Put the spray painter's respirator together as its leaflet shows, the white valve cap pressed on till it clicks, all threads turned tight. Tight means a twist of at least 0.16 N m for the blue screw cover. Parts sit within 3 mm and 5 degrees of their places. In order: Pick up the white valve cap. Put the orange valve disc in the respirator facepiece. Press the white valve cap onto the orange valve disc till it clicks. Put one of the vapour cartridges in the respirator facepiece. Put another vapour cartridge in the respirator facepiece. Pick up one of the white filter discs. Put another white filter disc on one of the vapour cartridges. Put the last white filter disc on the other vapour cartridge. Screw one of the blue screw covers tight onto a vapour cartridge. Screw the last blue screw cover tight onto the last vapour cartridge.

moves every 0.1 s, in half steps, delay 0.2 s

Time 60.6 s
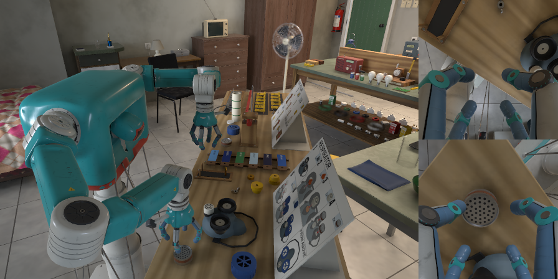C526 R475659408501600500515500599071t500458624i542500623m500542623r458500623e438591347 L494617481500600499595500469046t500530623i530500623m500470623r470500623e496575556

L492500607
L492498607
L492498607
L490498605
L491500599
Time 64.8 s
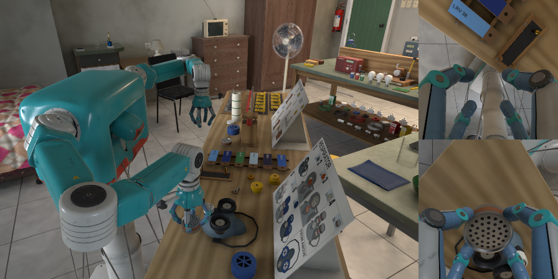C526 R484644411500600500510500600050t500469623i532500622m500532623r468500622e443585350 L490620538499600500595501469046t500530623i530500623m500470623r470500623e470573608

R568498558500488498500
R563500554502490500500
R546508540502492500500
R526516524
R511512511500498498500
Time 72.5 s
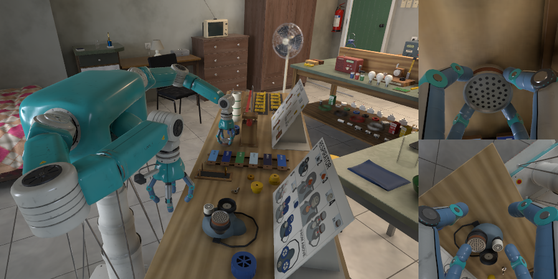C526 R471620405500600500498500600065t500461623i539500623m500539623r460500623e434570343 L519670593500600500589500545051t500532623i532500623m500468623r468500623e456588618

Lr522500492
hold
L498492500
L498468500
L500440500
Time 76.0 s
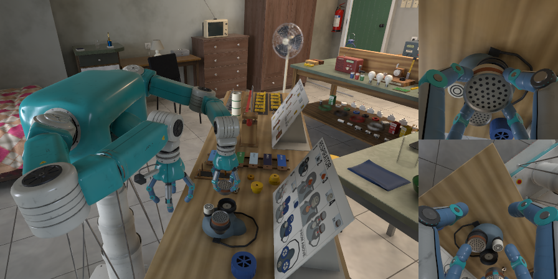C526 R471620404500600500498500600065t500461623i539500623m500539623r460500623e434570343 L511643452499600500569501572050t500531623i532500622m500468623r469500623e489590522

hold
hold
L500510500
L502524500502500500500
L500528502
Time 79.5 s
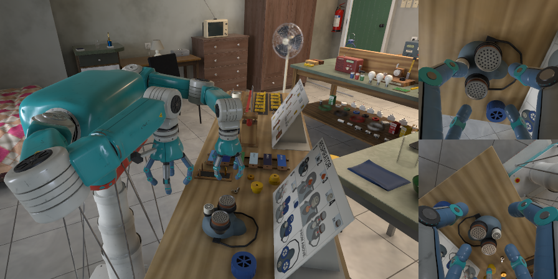C526 R471605405500600500498500600065t500461623i539500623m500539623r460500623e434564344 L512624450500600501568500573065t500539623i539500623m500461623r461500623e489578518

Re500500500 L465430533500538500500e514448541
L450456549500558500500e518456567
L445478557500564500500e519472569
L445496557500564500500e515480569
L454508547500552500500
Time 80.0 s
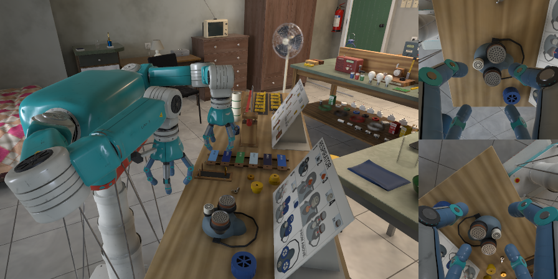C526 R471605405500600500498500600065t500461623i539500623m500539623r460500623e434564344 L505603456501600500586499551065t500539623i539500623m500461623r461500623e492564526

R498498500 L467516533500536502500
L483510516500518502500
hold
hold
hold
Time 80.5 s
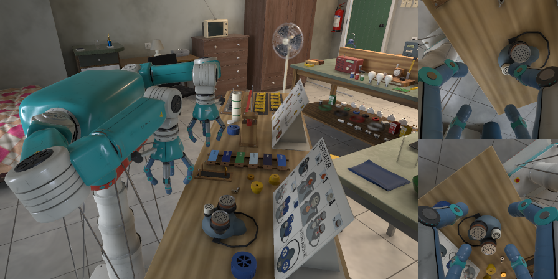C526 R471605405500600500498500600065t500461623i539500623m500539623r460500623e434564344 L495605467500600500599500512065t500539623i539500623m500461623r461500623e495563539

B500500503
B500500509
B500500517
B500500524
L496496502 B500501529
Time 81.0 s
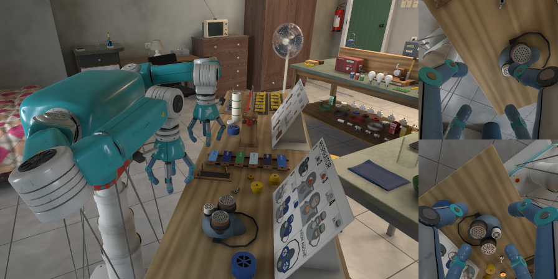C526 R472605405500600500497500600065t500461623i539500623m500539623r460500623e435564344 L495605468500600500599500513065t500539623i539500623m500461623r461500623e494563539

B500502535
L500498502 B500504540
R502498502 B500505545
B500506550
B500508555
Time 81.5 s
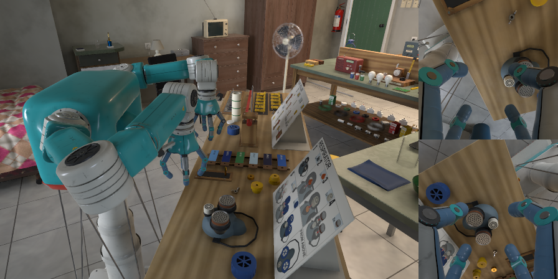C526 R482605414500600500483500599065t500461623i539500623m500539623r460500623e451564348 L496605480500600500597500526065t500539623i539500623m500461623r461500623e487563549

B500510559
B499512561
B498514563
R498498499 L498498499 B498516567
B497519570
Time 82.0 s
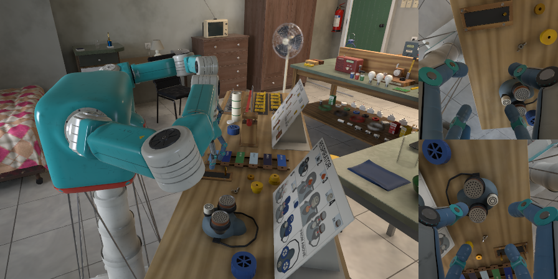C526 R495605431500600500464500593065t500461623i539500623m500539623r460500623e481564362 L496605498500600500589500545065t500539623i539500623m500461623r461500623e471563565

R501498503500498500500 B496522572
L498496499 B497524577
B497528577
B497530576
L497498498 B498533581
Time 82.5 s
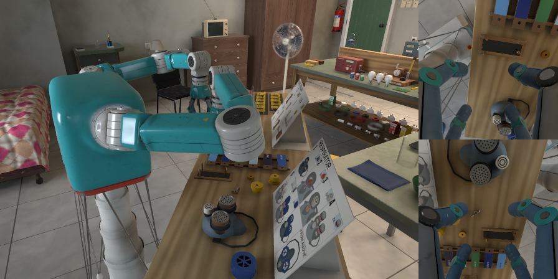C526 R508605461500600500436500577065t500461623i539500623m500539623r460500623e514564388 L488605525500600500571500571065t500539623i539500623m500461623r461500623e446563580

R497496500 B499537580
B500539579
R499498499 B502542584
B505544583
B507547569
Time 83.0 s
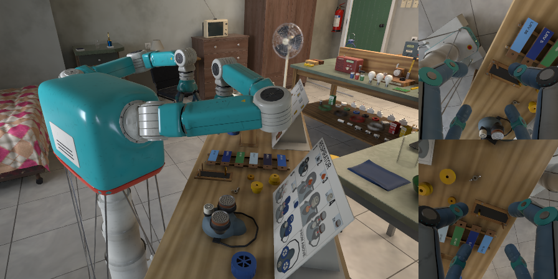C526 R511605492500600500416500554065t500461623i539500623m500539623r460500623e538564423 L472605547500600500546500589065t500539623i539500623m500461623r461500623e417563587

B507548557
B507551549
B506554544
R498498501 B505556543
B504558540
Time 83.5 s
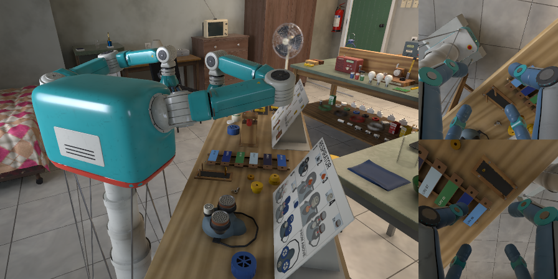C526 R504605527500600500403500524065t500461623i539500623m500539623r460500623e552564471 L451605566500600500516500599065t500539623i539500623m500461623r461500623e384563586

B504560534
B504562529
B503564524
B502565519
R501498496502502500500 B502567513
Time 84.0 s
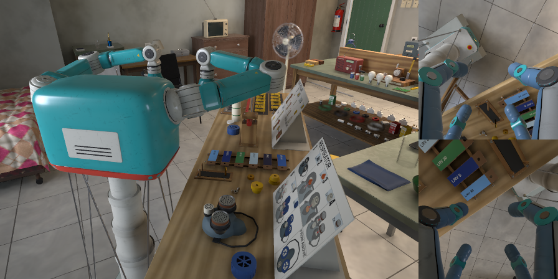C526 R496605547500600500400500505065t500461623i539500623m500539623r460500623e554564506 L435605576500600500496500600065t500539623i539500623m500461623r461500623e364563581

B502569507
R500498498500500500500 B501570501
B500571494
B499571494
L502496494
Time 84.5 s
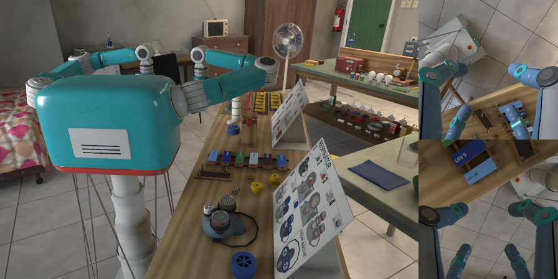C526 R489605559500600500400500494065t500461623i539500623m500539623r460500623e552564524 L426605581500600500485500599065t500539623i539500623m500461623r461500623e354563577

R498496498 B501570502
B506570504
B513570489
B517570482
B521570479
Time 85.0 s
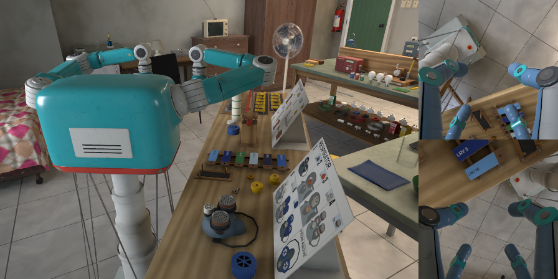C526 R487605564500600500400500491065t500461623i539500623m500539623r460500623e551564529 L423605584500600500482500598065t500539623i539500623m500461623r461500623e353563578

R500496494 B526569477
B531569477
B535568477
B540567477
B544566477
